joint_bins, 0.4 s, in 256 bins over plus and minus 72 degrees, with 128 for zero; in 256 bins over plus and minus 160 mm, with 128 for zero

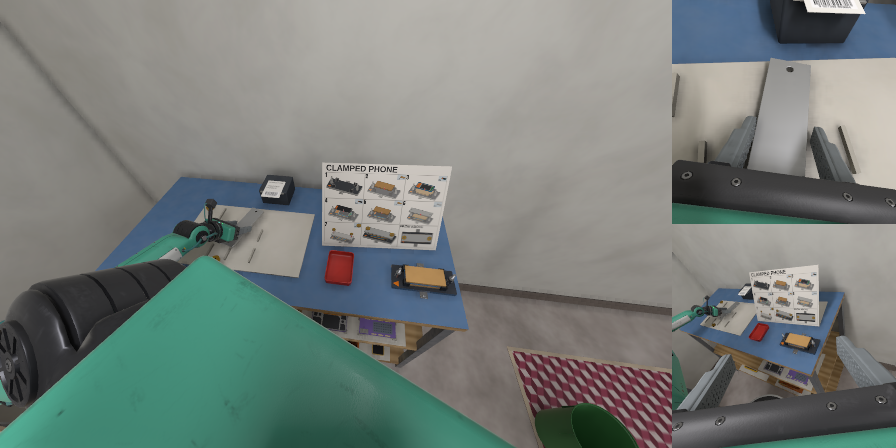R joints 0 63 51 122 -55 90 -11, 379 -405 1373, 44 78 -45, 81 -56 -18, 110. L joints -42 46 28 104 -123 29 -4, 410 629 893, 74 8 -66, 11 -99 0, 60. Torso joints 773. Base. Head 30 50. Camera 118 38 1560, 56 32 -77, 50 -87 0

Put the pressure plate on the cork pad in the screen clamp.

128 128 128 128 128 128 128 255 127 128 130 130 128 130 129 87 128 128 128 128 128 128
